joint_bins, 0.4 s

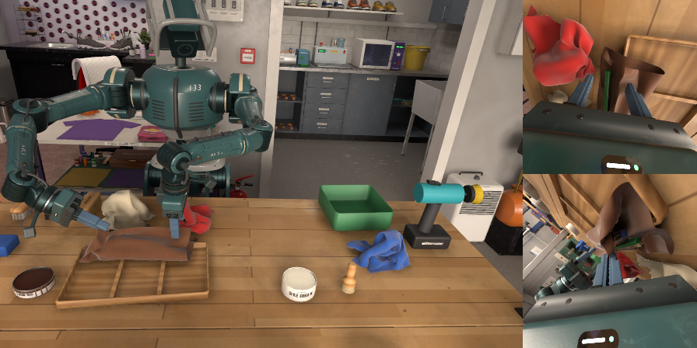R joints 88 35 -107 60 -19 61 27, 582 -112 81, -1 85 -52, -49 -46 -74, 2. L joints 84 11 -80 56 88 -99 -45, 549 66 71, -17 -3 -98, 99 -1 -17, 59. Torso joints 396. Base. Camera 1351 229 604, -90 5 -43, 3 100 6

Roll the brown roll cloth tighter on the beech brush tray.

128 128 128 128 128 128 128 0 126 138 129 137 127 127 127 130 128 128 128 128
